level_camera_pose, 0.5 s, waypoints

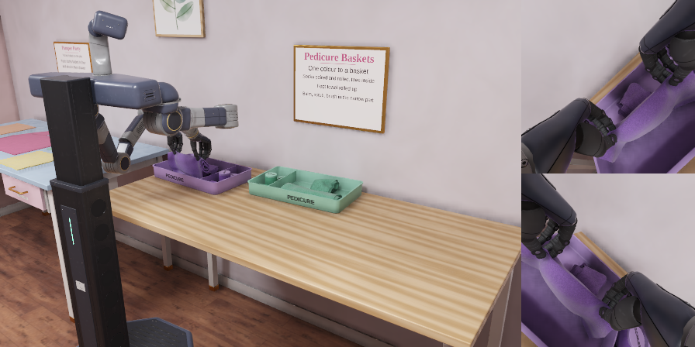R -297 628 2091, -1 100 4, 50 -3 87, 2, tips 17 39 124, 20 58 125, 4 55 125, -12 51 122, -27 52 110. L -421 627 2193, 4 100 -1, -76 3 -65, 2, tips 16 -38 124, 22 -57 126, 4 -55 125, -13 -49 122, -28 -51 109. Base. Camera 751, -1 32 95, 100 2 0
R426657773499600504550497587002t500500500i500500500m500500500r500500500l500500500 L395657798504600499424503435002t500500500i500500500m500500500r500500500l500500500 B500500500

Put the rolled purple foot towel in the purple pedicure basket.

R418666763496600500550502587000t500520491i500488496m500493497r500499500 L386666788501600496424498435000t501478490i498514494m500506497r500500499
